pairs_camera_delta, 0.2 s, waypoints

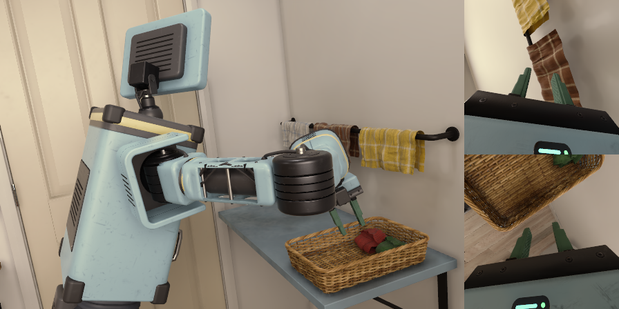R 299 177 934, 44 88 17, 89 -45 -2, 41. L 278 24 1367, 82 -49 -29, 51 41 76, 40. Base. Camera 1352, -13 -98 -17

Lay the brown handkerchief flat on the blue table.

R: position x=+0 y=+0 z=+0 | L: position x=+3 y=+3 z=+22 rotation rx=-8.8 ry=-0.8 rz=-0.9 | base forward=+0 left=+0 turn_left=+0.0
